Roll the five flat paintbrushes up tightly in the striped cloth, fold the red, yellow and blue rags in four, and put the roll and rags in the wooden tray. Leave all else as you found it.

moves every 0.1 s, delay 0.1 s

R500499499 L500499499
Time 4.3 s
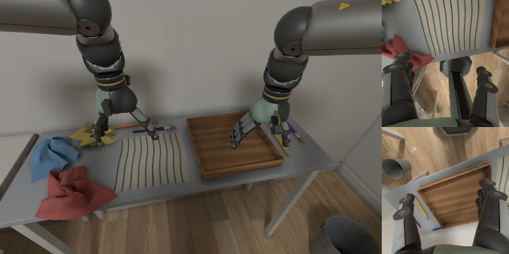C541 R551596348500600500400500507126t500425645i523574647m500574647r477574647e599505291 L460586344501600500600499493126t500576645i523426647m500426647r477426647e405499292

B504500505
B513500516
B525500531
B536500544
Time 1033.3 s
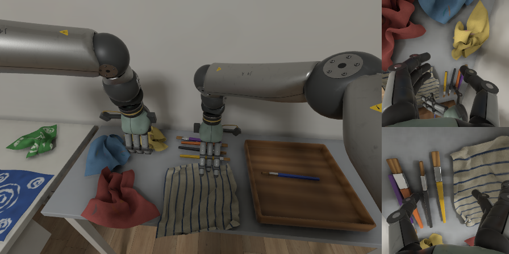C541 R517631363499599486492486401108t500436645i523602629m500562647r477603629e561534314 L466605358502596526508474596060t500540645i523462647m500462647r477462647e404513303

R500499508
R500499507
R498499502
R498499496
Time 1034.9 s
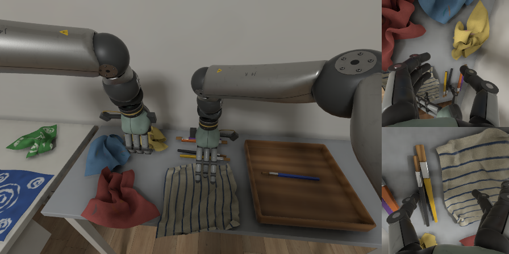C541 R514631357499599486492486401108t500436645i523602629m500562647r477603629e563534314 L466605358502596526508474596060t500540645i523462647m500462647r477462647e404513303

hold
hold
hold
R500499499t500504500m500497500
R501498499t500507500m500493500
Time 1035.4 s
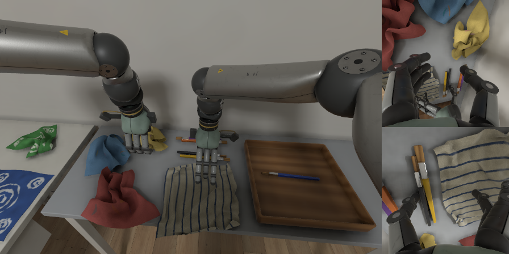C541 R514631356499599486492486401108t500436645i523602629m500562647r477603629e564533314 L466605358502596526508474596060t500540645i523462647m500462647r477462647e404513303

R501497499t500510500m500490500
R501495499t500510500m500489500
R501494500t500508500m500489500
R501494500t500506500m500489496
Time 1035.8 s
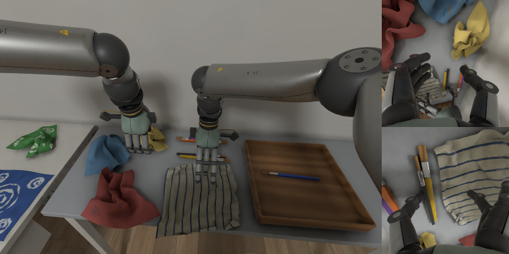C541 R514630356499599486493486401087t500446645i523602629m500551647r477603629e564533314 L466605358502596526508474596060t500540645i523462647m500462647r477462647e404513303

R501495500t500506500m500489492
R501495500t500507499m500489488
R501495501t500508496m500490488
R501496502501500500500t500509492m500490492
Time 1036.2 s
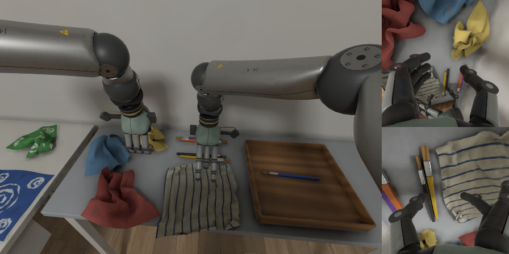C541 R514628357499599486493486401065t500453644i523602629m500535637r477603629e564532313 L466605358502596526508474596060t500540645i523462647m500462647r477462647e404513303

R501497502t500509490m500491496
R500498503502499500500t500509487m500497498
R500499503t500509491m500497500
R501499503502499500500t500508495m500498500
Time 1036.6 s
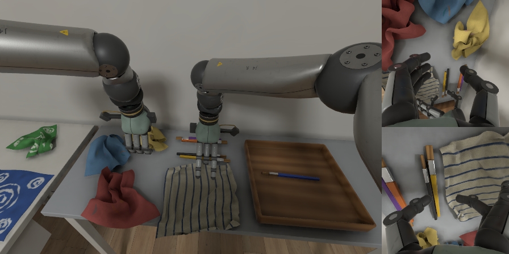C541 R514627359499599488493488401044t500466632i523602629m500527631r477603629e563531313 L466605358502596526508474596060t500540645i523462647m500462647r477462647e404513303

R501500504t500507498
R501500504t500496504i500499501m500497499r500499501
R500500504501500500500t500499502i500496503m500494498r500496504
R500500503502500500500t500503500i500501500m500499500r500501500
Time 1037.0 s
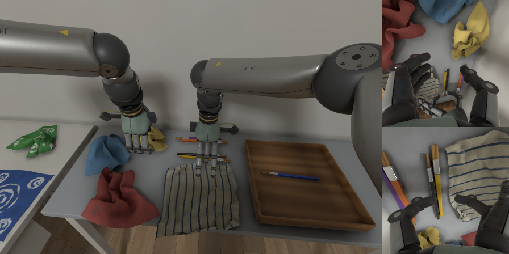C541 R514627361499599489494489401037t500470630i523602629m500524630r477602629e562531313 L466605358502596526508474596060t500540645i523462647m500462647r477462647e404513303

R501500503502499500500m500501501r500501499
R501500504502499500500m500503501
R501500504r500502498
R501500504501500500500
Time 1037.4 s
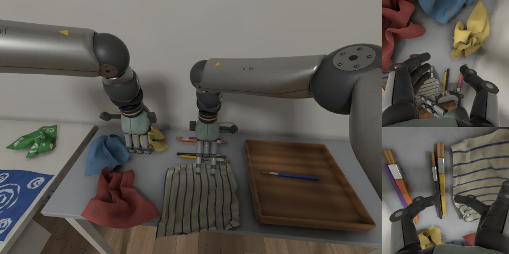C541 R514628363500600492495492400033t500473629i523603629m500524631r477600631e561532313 L466605358502596526508474596060t500540645i523462647m500462647r477462647e404513303

R501500504502500500500
R500500503502499500500
R501499502
R501499502501500500500
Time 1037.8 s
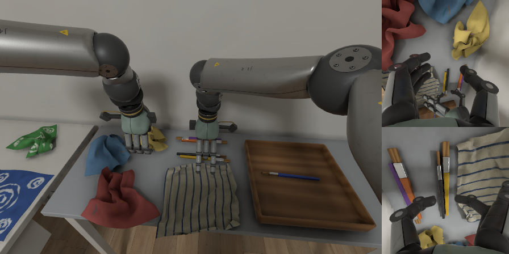C541 R514628365500600494496494400033t500474629i523603629m500525631r477601631e561532313 L466605358502596526508474596060t500540645i523462647m500462647r477462647e404513303

R501500502
hold
R500499499
hold
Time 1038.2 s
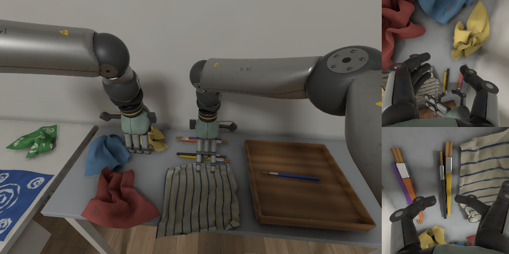C541 R514628366500600495495495400033t500474629i523603629m500525631r477601630e560532313 L466605358502596526508474596060t500540645i523462647m500462647r477462647e404513303

hold
hold
R501501499
R501504499
R501509499501499501500
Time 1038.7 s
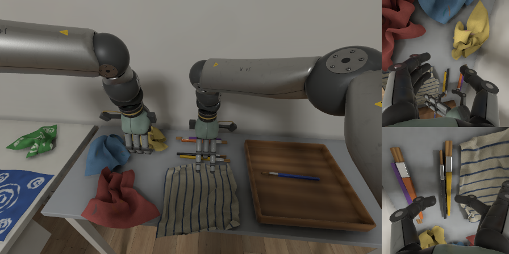C541 R514629367500600495495495400033t500474629i523603629m500525631r477601630e560532314 L466605358502596526508474596060t500540645i523462647m500462647r477462647e404513303

R502512499
R502513499
R501512499
R501509499
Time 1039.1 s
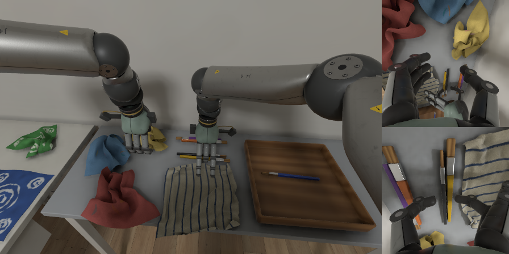C541 R514634366499600495496495400033t500474629i523603629m500525631r477601630e561535314 L466605358502596526508474596060t500540645i523462647m500462647r477462647e404513303

R501505499
R501502499
hold
hold
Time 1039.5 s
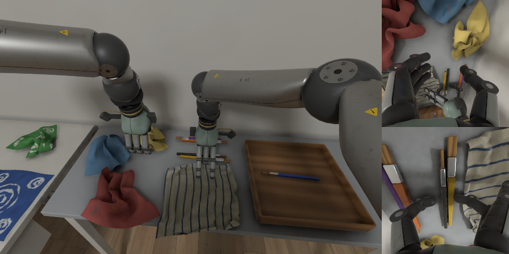C541 R514636367499600495496495400033t500474629i523603629m500525631r477601630e561537315 L466605358502596526508474596060t500540645i523462647m500462647r477462647e404513303

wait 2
R501500499
hold
R501501498
hold
R500501499
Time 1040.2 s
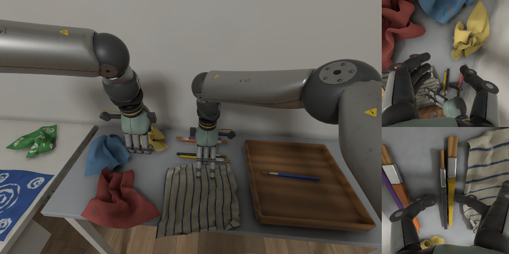C541 R514637367499600495496495400033t500474629i523603629m500525631r477601630e561537315 L466605358502596526508474596060t500540645i523462647m500462647r477462647e404513303

hold
R501501499
hold
hold
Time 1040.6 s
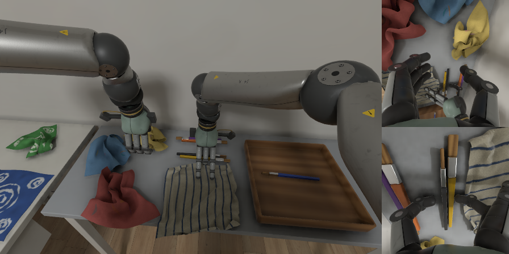C541 R514638367499600495496495400033t500474629i523603629m500525631r477601630e561538315 L466605358502596526508474596060t500540645i523462647m500462647r477462647e404513303

R501499498
hold
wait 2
Rt500503500m500496500r500501499
Rt500505500m500495500
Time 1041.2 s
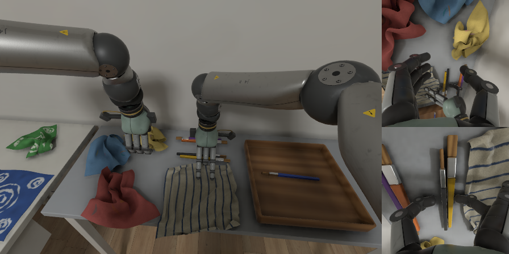C541 R514638367499600495496495400033t500474629i523603629m500525631r477601630e561538315 L466605358502596526508474596060t500540645i523462647m500462647r477462647e404513303

Rm500495500
Rt500504500m500495500r500502498
Rm500495500
Rt500503500m500495500
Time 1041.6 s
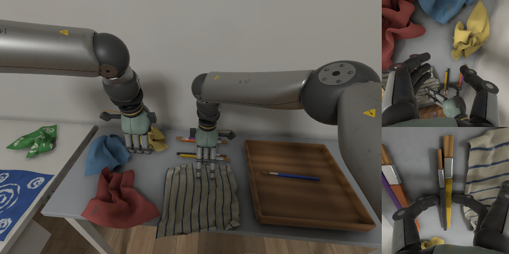C541 R514638367499600495496495400023t500478629i523603629m500519631r477600631e561538315 L466605358502596526508474596060t500540645i523462647m500462647r477462647e404513303

Rt500503500m500495500
Rt500504500m500495500
Rt500500499i500499501m500498499r500502498
Rt500502498i500495504m500495497r500499500
Ri500494505r500497503
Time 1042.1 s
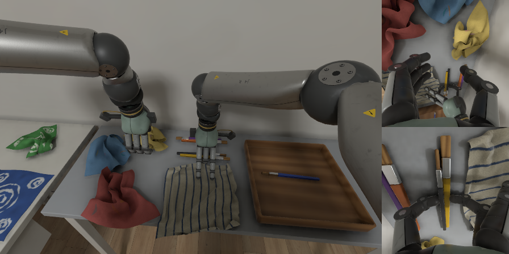C541 R514638367499600495496495400017t500480630i523603629m500515631r477600632e561538315 L466605358502596526508474596060t500540645i523462647m500462647r477462647e404513303

Rt500504498i500494505m500494497r500496503
Ri500494505r500496503
Ri500494505r500496503
Ri500493505r500495503
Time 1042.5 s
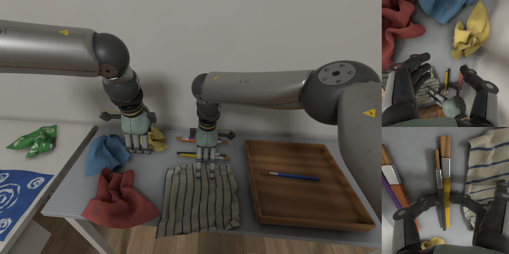C541 R514638367499600495496495400016t500481629i523596635m500514630r477595636e561538315 L466605358502596526508474596060t500540645i523462647m500462647r477462647e404513303

Ri500496503
Rr500497502
Ri500498501r500495503
Ri500499500m500494498r500494503
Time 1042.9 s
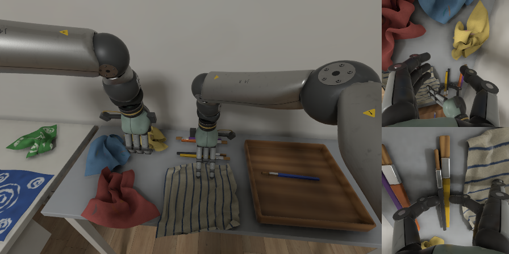C541 R514638367499600495496495400016t500481629i523591638m500514630r477590639e561538315 L466605358502596526508474596060t500540645i523462647m500462647r477462647e404513303

Rr500496503
Ri500496502r500495503
Ri500494503
Rt500504498i500494504r500498501
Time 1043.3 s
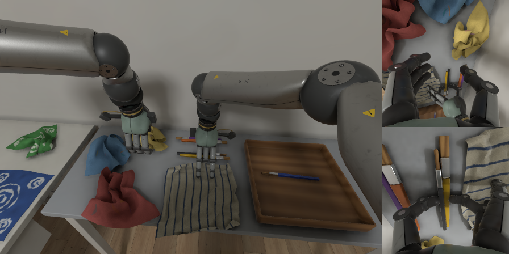C541 R514637367499600495496495400016t500481629i523589639m500514631r477589640e561538315 L466605358502596526508474596060t500540645i523462647m500462647r477462647e404513303

Ri500494503r500497502
Rr500497502
R501500500i500496502r500497501
Ri500495503r500498501
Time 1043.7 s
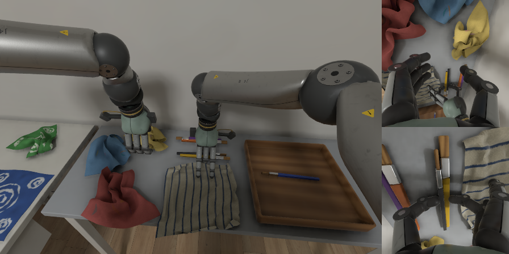C541 R514637367499600494496494400015t500481629i523587641m500514631r477587641e560538315 L466605358502596526508474596060t500540645i523462647m500462647r477462647e404513303

Rm500494497r500498501
Ri500496502r500496502
Rr500497502
Rr500497502
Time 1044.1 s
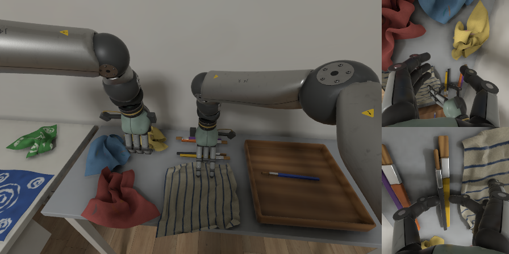C541 R514637367499600494496494400015t500481629i523586641m500514631r477586641e560538315 L466605358502596526508474596060t500540645i523462647m500462647r477462647e404513303

Rr500497502
Rr500498501
hold
R501500499
hold
Rr500497501
hold
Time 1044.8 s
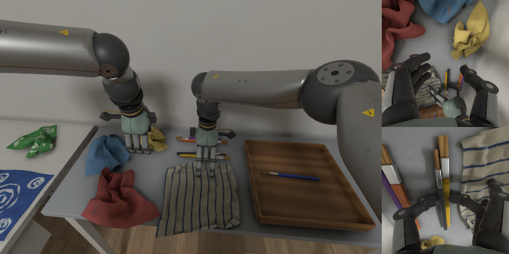C541 R514637367499600494496494400015t500481629i523585641m500514631r477586641e560538315 L466605358502596526508474596060t500540645i523462647m500462647r477462647e404513303

Rr500497502
hold
hold
Rr500498501
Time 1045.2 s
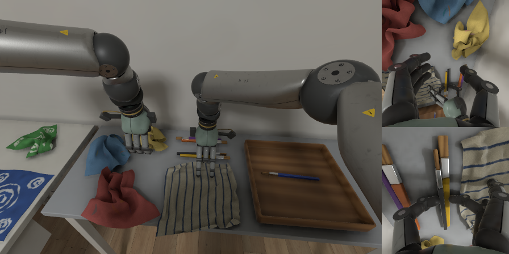C541 R514637367499600494496494400015t500481629i523585641m500514631r477585642e560538315 L466605358502596526508474596060t500540645i523462647m500462647r477462647e404513303

Rr500499500
hold
Rr500497501
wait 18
R501498499
R501495499
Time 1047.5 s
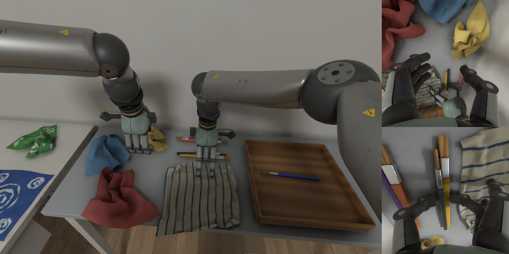C541 R514637367499600494496494400015t500481629i523585642m500514631r477584642e560538315 L466605358502596526508474596060t500540645i523462647m500462647r477462647e404513303

R500493499
R500491499
R501489499
R501488499
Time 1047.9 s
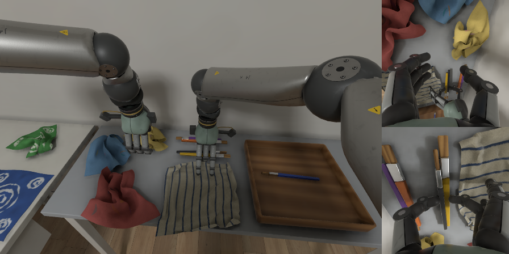C541 R514634367499600495496495400015t500481629i523583643m500514631r477582643e561536314 L466605358502596526508474596060t500540645i523462647m500462647r477462647e404513303

R501487499
R501487498
R501491498
hold
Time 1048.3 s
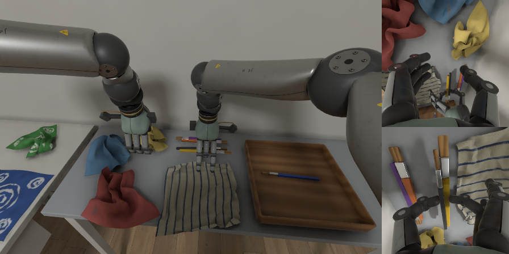C541 R514629366499600495496495400015t500481629i523582643m500514631r477582643e561533314 L466605358502596526508474596060t500540645i523462647m500462647r477462647e404513303

hold
hold
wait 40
R500499496
R500498492499500500500
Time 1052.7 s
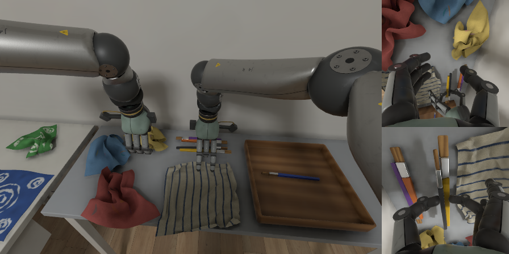C541 R514629366499600495496495400015t500481629i523582643m500514631r477582643e561533314 L466605358502596526508474596060t500540645i523462647m500462647r477462647e404513303

R500498486
R499498479498500500500
R498498473497500500500
R499498471497500500500
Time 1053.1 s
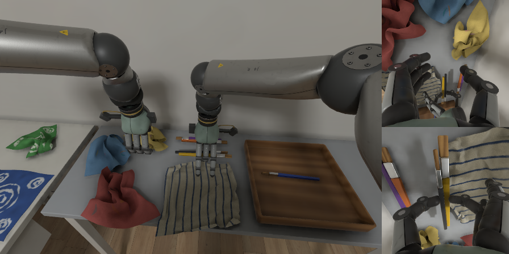C541 R514628360499600493496493400015t500481629i523582643m500514631r477582643e564532313 L466605358502596526508474596060t500540645i523462647m500462647r477462647e404513303

R498499470497500500500
R498499471497501500500
R498501470
R498502470498500500500
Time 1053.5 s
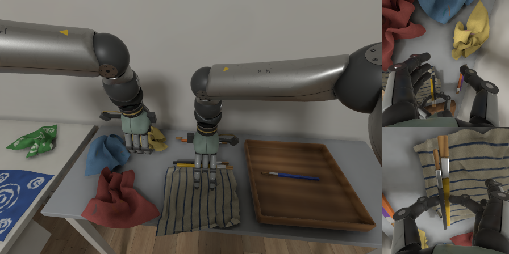C541 R513628347499599489495489401015t500481629i523582643m500514631r477582643e570531313 L466605358502596526508474596060t500540645i523462647m500462647r477462647e404513303

R499504470498499500500
R499505471498500500500
R499506471498500500500e507503500
R499506472498500501500e506503500
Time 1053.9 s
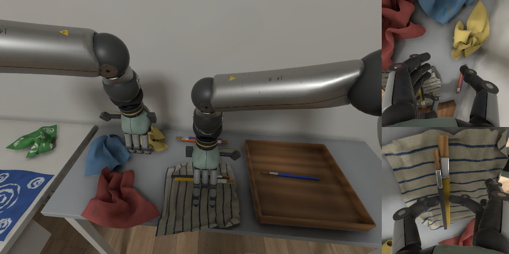C541 R512630335500599487495487401015t500481629i523582643m500514631r477582643e575532313 L466605358502596526508474596060t500540645i523462647m500462647r477462647e404513303

R499506475
R499505478499500500500
R499504484499500500500
R500502490
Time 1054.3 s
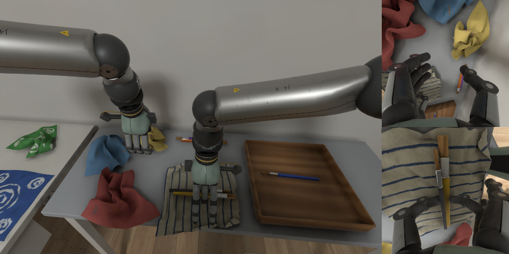C541 R511633325499599485496485401015t500481629i523582643m500514631r477582643e578533313 L466605358502596526508474596060t500540645i523462647m500462647r477462647e404514303

R500500494
hold
hold
hold
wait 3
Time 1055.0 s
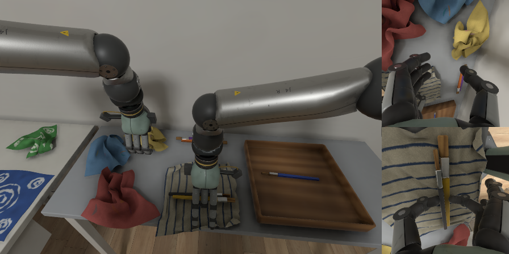C541 R511634323499599484496484401015t500481629i523582643m500514631r477582643e578534313 L466605358502596526508474596060t500540645i523462647m500462647r477462647e404514303

hold
hold
hold
hold
R501500499
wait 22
R500500499
R500501499500499500500
R500503499500498500500
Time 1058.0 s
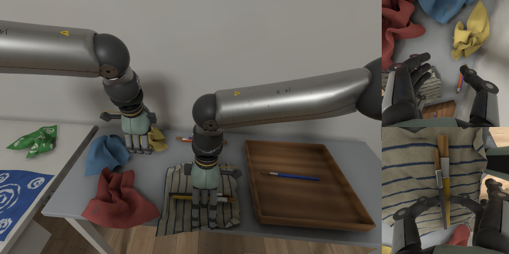C541 R511634323499599484496484401015t500481629i523582643m500514631r477582643e578534313 L466605358502596526508474596060t500540645i523462647m500462647r477462647e404514303

R499504500500498500500
R499505500500498500500
R499505499500497500500
R500504499
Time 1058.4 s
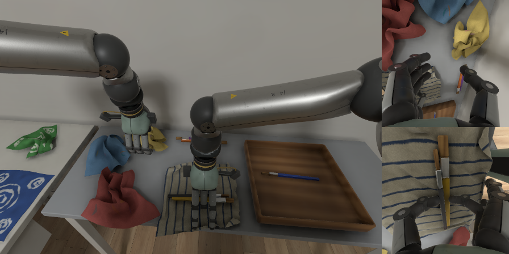C541 R511636323500599484499484401015t500481629i523582643m500514631r477582643e577535313 L466605358502596526508474596060t500540645i523462647m500462647r477462647e404514303

R500502499500499500500
hold
hold
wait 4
Rt500501499i500506497m500498498r500506497
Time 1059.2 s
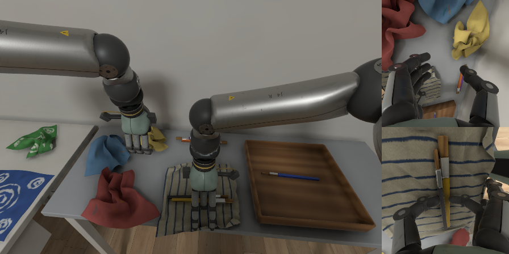C541 R510637323500599484501484401015t500481629i523582643m500514631r477582643e576536314 L466605358502596526508474596060t500540645i523462647m500462647r477462647e404514303

Rt500497500i500515491m500505499r500515491
Rt500495500i500516490m500509500r500514491
Rt500494500i500513490m500509500r500513491
Rt500496500i500507494r500508493
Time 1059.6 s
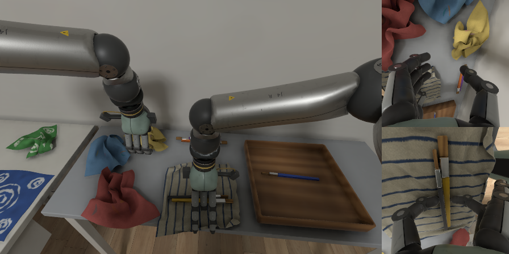C541 R510637323500599484501484401024t500478629i523597634m500519630r477596635e576536314 L466605358502596526508474596060t500540645i523462647m500462647r477462647e404514303

hold
Ri500504496
Rr500502499
Ri500503497
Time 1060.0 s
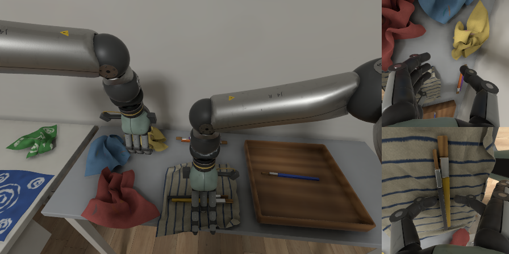C541 R510637323500599484501484401031t500475628i523599632m500523630r477602629e576536314 L466605358502596526508474596060t500540645i523462647m500462647r477462647e404514303

Ri500502498
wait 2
R500498499i500502498
R500495499
R501491499
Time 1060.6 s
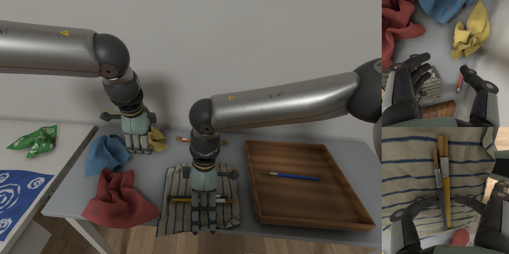C541 R510637323500599484501484401031t500475629i523598634m500523630r477603629e576536314 L466605358502596526508474596060t500540645i523462647m500462647r477462647e404514303

R501488499i500503498
R501486499
R501484499i500504497
R500485498i500504496e499487496
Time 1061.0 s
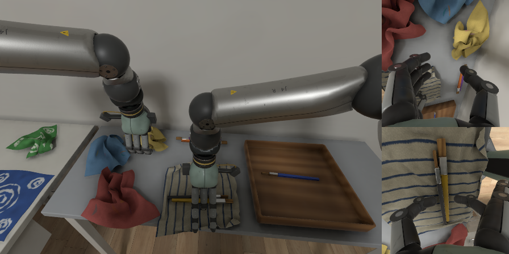C541 R510632323500599484501484401031t500475629i523598633m500523630r477603629e577533313 L466605358502596526508474596060t500540645i523462647m500462647r477462647e404514303

R500486499e497486496
Ri500503497e498492498
R501497499
hold
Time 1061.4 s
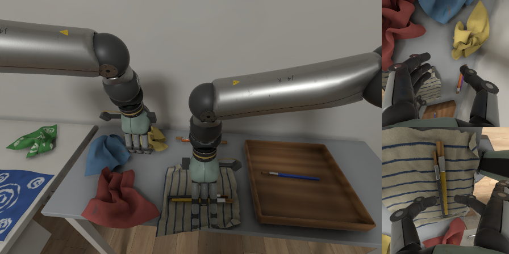C541 R510627323500599484501484401031t500475629i523599633m500523630r477603629e577528311 L466605358502596526508474596060t500540645i523462647m500462647r477462647e404513303

hold
R501499503t500498500m500502500
R501499507501500500500t500494500i500504496m500506500
R501499515502500500500t500491501m500509501
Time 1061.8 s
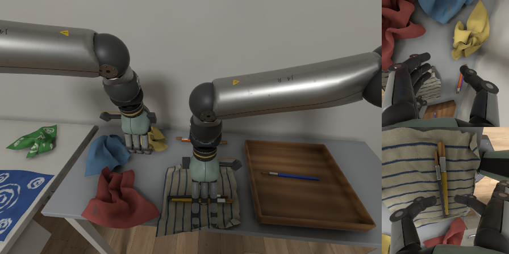C541 R510627324500599484501484401033t500474629i523600632m500524630r477603629e576528311 L466605358502596526508474596060t500540645i523462647m500462647r477462647e404514303

R502498521502501500500t500489506m500511506
R502498527502502500500t500488510m500511510
R502498531503502500500t500488513m500508512
R502498533504501500500m500507509
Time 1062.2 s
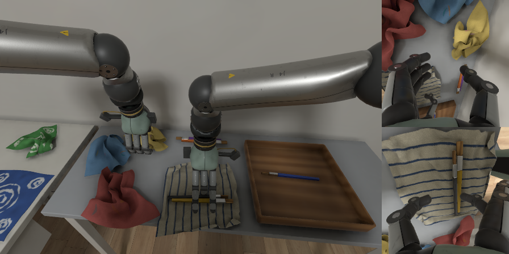C541 R511627335500599487499487401059t500462636i523600632m500538638r477603629e574528312 L466605358502596526508474596060t500540645i523462647m500462647r477462647e404514303

R502497532504501500500
R502497533504502500500
R503498533503502500500
R502498533503502500500
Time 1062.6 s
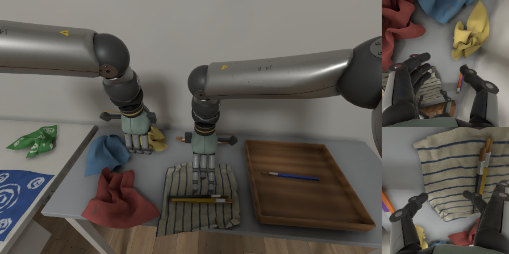C541 R511626350500600492497492400071t500455644i523600632m500543645r477603629e569528312 L466605358502596526508474596060t500540645i523462647m500462647r477462647e404514303

R502498532504502500500
R502497532504502500500
R503497531503501500500
R502497530503501500500
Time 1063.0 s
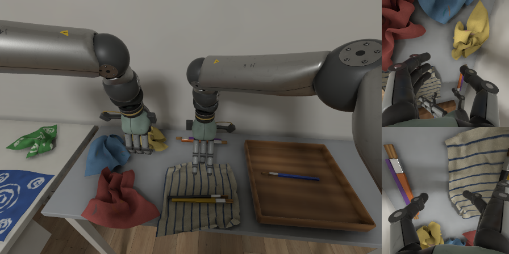C541 R512625364500600496494496400070t500455643i523600632m500543645r477603629e562530313 L466605358502596526508474596060t500540645i523462647m500462647r477462647e404513303

R502498525503501500500
R502499517503501500500
R502499510
hold
